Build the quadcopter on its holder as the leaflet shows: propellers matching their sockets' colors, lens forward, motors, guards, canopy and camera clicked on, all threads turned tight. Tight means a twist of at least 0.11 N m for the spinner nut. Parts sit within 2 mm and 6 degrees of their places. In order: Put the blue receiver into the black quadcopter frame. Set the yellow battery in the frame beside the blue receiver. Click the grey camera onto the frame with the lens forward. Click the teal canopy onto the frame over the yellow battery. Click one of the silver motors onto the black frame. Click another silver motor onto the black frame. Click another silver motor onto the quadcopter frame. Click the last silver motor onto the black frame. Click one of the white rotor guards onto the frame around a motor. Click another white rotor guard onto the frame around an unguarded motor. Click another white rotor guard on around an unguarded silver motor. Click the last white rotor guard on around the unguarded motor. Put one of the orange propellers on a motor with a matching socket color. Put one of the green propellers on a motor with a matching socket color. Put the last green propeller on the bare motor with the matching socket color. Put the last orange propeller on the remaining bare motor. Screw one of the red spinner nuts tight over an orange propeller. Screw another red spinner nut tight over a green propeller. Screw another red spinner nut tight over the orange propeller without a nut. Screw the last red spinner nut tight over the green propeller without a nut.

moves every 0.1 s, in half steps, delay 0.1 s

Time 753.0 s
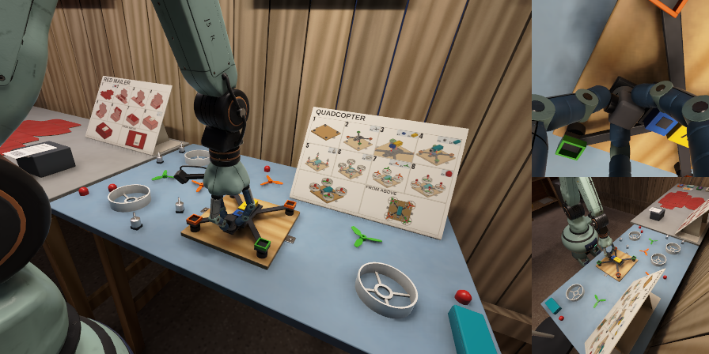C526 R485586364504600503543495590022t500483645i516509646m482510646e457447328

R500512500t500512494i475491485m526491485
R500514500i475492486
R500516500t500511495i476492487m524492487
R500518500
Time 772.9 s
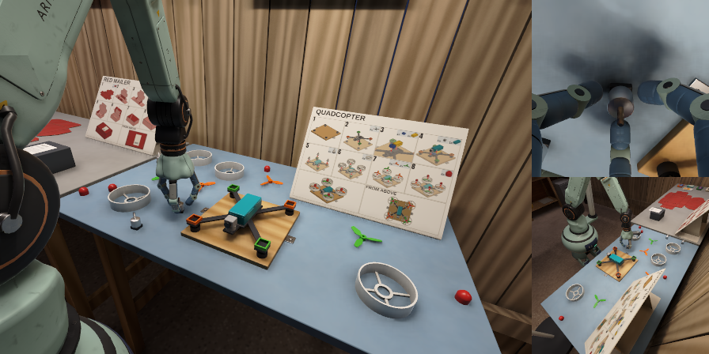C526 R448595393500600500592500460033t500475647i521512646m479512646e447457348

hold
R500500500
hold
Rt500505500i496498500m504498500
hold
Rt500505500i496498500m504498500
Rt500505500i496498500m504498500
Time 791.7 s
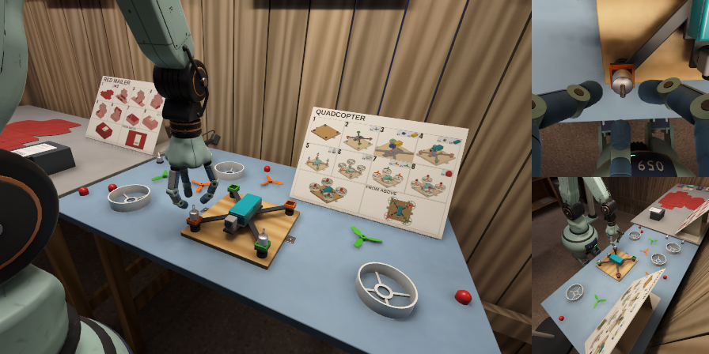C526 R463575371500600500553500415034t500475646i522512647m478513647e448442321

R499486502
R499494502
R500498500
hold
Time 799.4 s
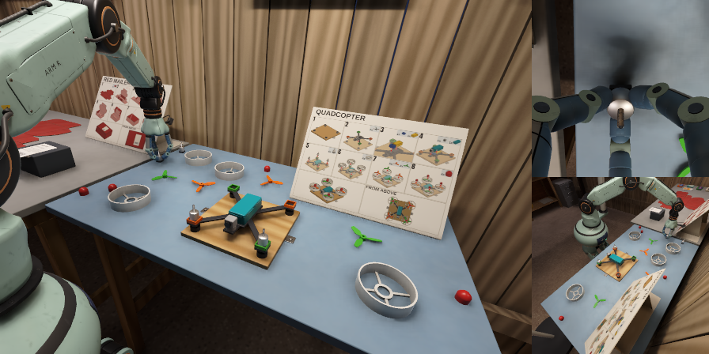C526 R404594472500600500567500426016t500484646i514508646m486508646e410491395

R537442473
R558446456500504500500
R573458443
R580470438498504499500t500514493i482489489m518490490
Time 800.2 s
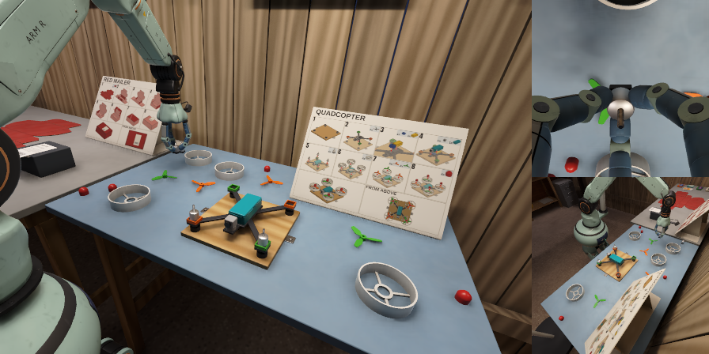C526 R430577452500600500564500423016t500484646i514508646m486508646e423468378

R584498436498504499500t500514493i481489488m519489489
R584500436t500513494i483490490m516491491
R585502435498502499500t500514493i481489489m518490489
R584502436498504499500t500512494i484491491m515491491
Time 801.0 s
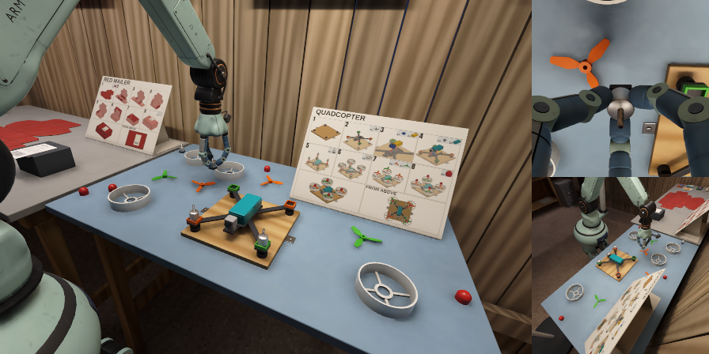C526 R467577424500600500560500420016t500484646i514508646m486508646e437458364

R560508453
R546510465500502500500t500513494i483490490m516491491
R530510478t500512494i484491491m515491491
R518508486
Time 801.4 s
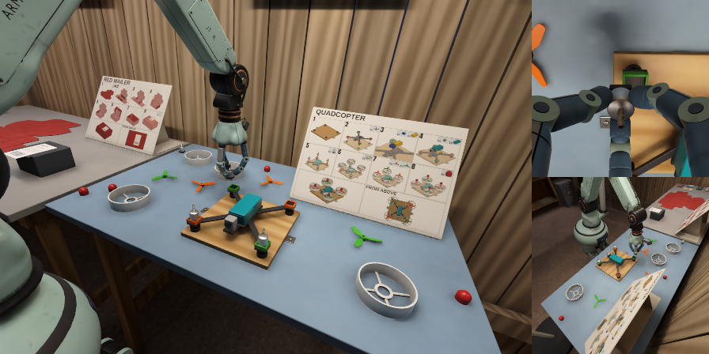C526 R480579414500600500558501419016t500484646i514508646m486508646e442458360

R509508495
R505506497
R501504498
hold
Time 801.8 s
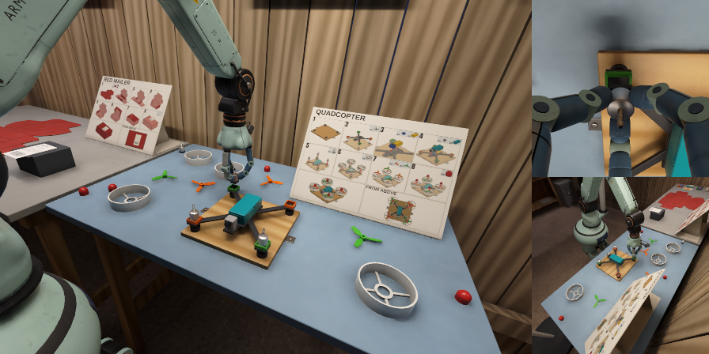C526 R483581412500600500558500419016t500484646i514508646m486508646e444459360

hold
hold
R497506500
R494514501500500497500
R496514502
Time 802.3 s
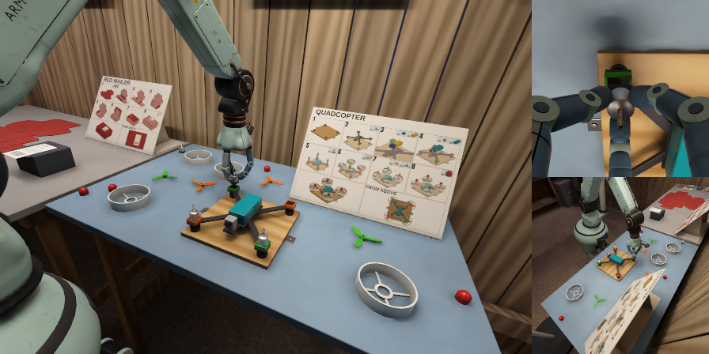C526 R483581412500600500558500419016t500484646i514508646m486508646e444459361

R499508502
R500506500
R498508499
R500510500
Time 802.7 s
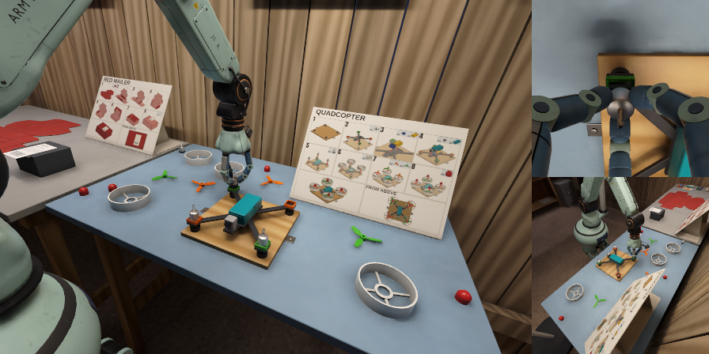C526 R482584412501600500558499419016t500484646i514508646m486508646e444460362

R500508500
R500506500t500513493i483490490m517491491
Rt500512494i484491491m515492492
hold
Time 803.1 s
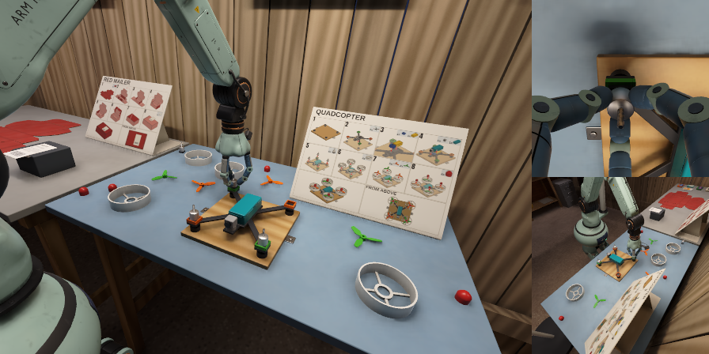C526 R482586412501600500558499419016t500484646i514508646m486508646e445461362

hold
R500506500t500514493i482489489m518490490
R500512500
R500514500
R500516500t500516492i479488487m521489488
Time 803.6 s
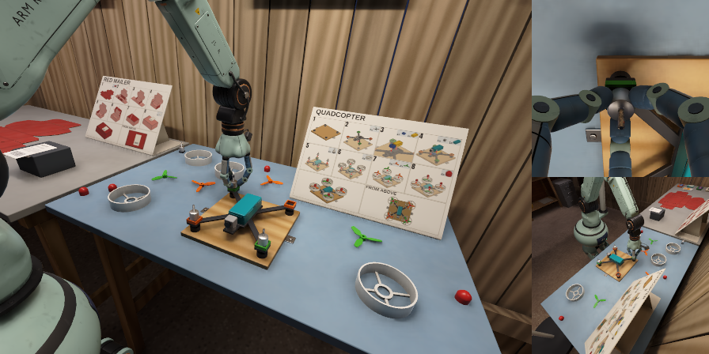C526 R482586412501600500558499419016t500484646i514508646m486508646e445461363

R500518500t500518490i477486485m523487485
R500520500t500520489i475485483m525486483
Ri475485482
Rt500519490
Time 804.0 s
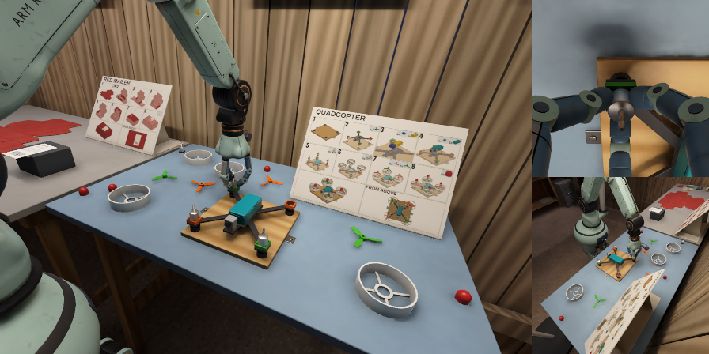C526 R482587412501600500558500419015t500485645i514508646m486508645e445461363

R500516500
R500514500
R500508500
R500502500
R500498500
R500494500
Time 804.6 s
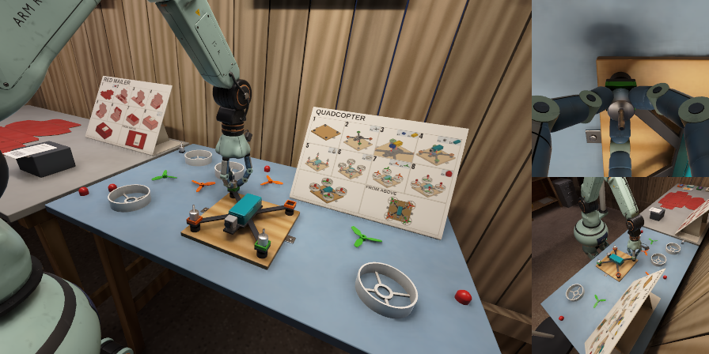C526 R482587412501600500558499419015t500485646i514508646m486508646e445461363

R500492500t500517491i477487486m523487486
Rt500513493i482489489m518490489
R500498500
hold
Ri481489489
hold
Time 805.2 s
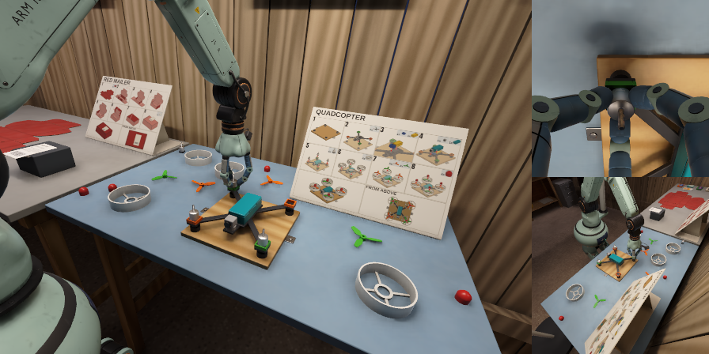C526 R482586412501600500558499419016t500484646i514508646m486508646e445461362

R500500500t500510495i486491492m514492492
R500502500t500504499i495497498m505497498
R500504500t500499500i501500500m499501500
Rt500497500i503502500m497502500
R500498500t500495499i504502499m496502499
R500486500t500492500i506504500m494504500
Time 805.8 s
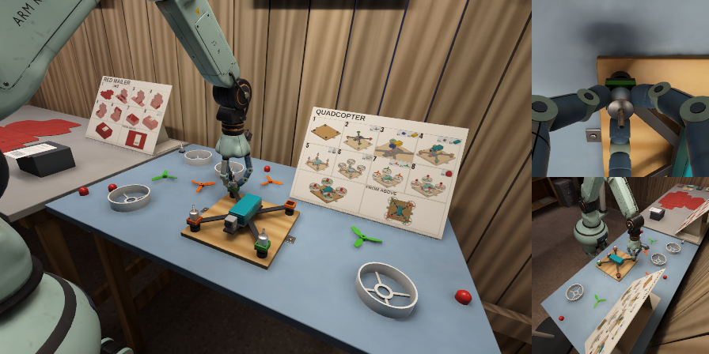C526 R482586412501600500558499419020t500482646i516509647m484509647e445461363

R500470500t500495500i505503500
R499452502500502500500t500497501
R492442507
R478450528502502501500
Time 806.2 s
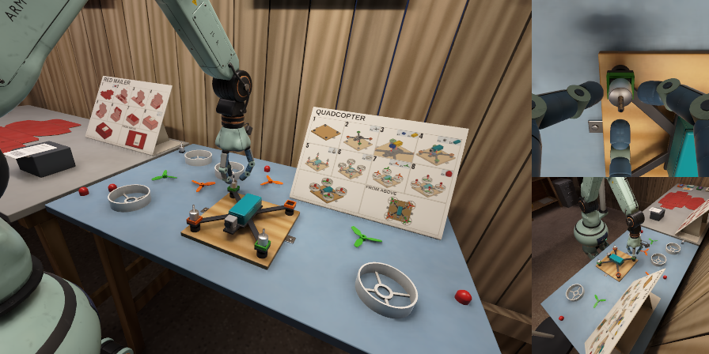C526 R482580412501600500558499418033t500476646i521513646m479512646e443458360

R463464550506502502500
R451476568506504502500
R442486579506504502500
R439494584509504502500
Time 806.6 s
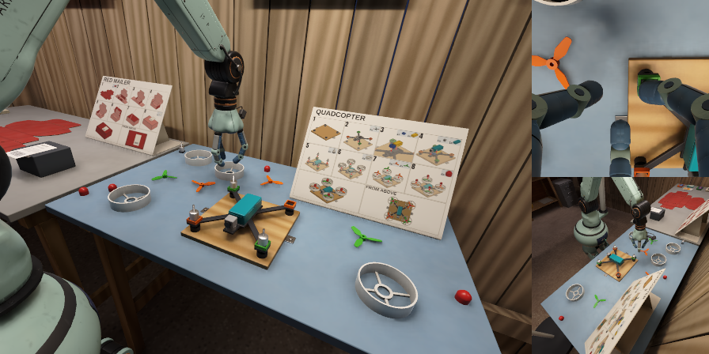C526 R475571422500600503556502417034t500475647i522513646m478513647e438456360

R436500584510504503500
R437502586509504505500
R437504586508504503500
R439506584509506502500
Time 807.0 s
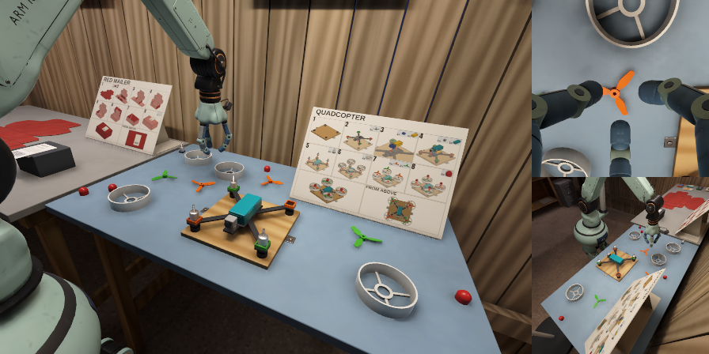C526 R461571441499600509553508416034t500475647i522513646m478513647e435460367

R439508584510506503500
R437510586510504503500
R437510586510504503500
R437510586509504505500
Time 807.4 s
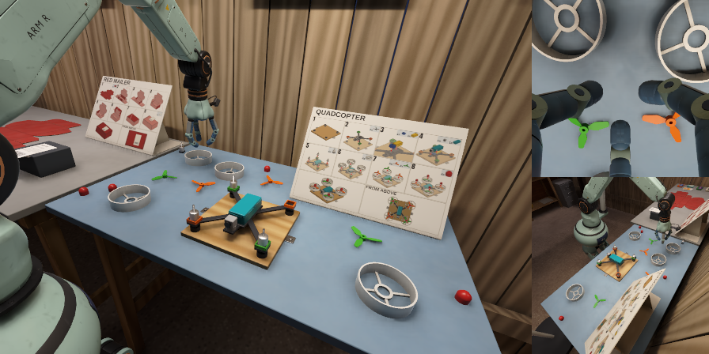C526 R447572460498599515550514414034t500475647i522513646m478513647e430468377

R439512584508504503500
R439516584509504502500
R439516584510504503500
R441518581509504505500
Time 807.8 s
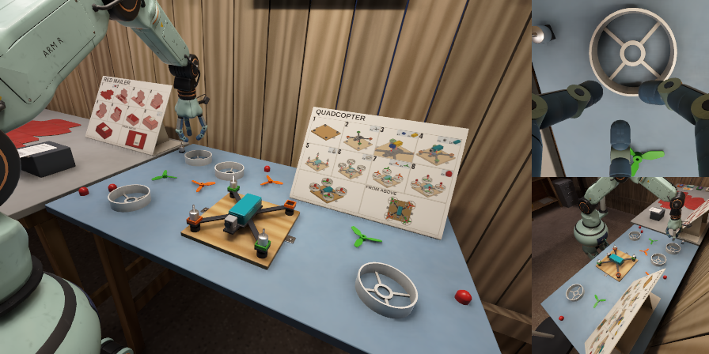C526 R433575479496598520547519414034t500475647i522513646m478513647e425479387

R442522579509504505500
R450526570509504502500
R460528557509504502500
R472528539
